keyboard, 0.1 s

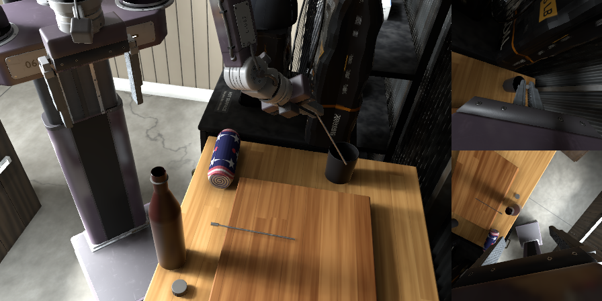R -205 400 544, 0 100 0, -85 0 -53, 110. L 217 585 779, 68 63 37, 73 -61 -30, 8. Camera 818, 0 68 74, 100 0 0

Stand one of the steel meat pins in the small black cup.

L> d8 r8 w11 i3 e2 j1 x7
